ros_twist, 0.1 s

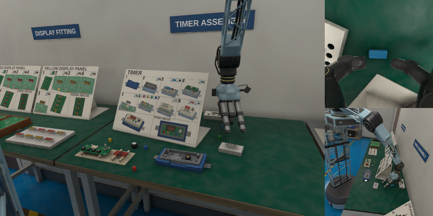R 769 199 817, 0 0 -100, -47 -88 0, 46, tips 0 -36 157, 30 123 158, 0 33 160, -30 124 158. Base. Camera 86 -453 1216, 46 82 -34, 86 -50 -5

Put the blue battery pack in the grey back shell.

twist: {linear: {x: -0.006, y: 0.002, z: -0.052}, angular: {x: 0.00, y: 0.00, z: 0.00}}
gripper: {position: 0.046}
thumb: {thumb_x: 0.000, thumb_y: 0.000, thumb_z: 0.000}
index: {index_x: 0.000, index_y: 0.000, index_z: 0.000}
middle: {middle_x: 0.000, middle_y: 0.000, middle_z: 0.000}
ring: {ring_x: 0.000, ring_y: 0.000, ring_z: 0.000}
cmd_vel: {linear: {x: 0.000, y: 0.000}, angular: {z: 0.00}}
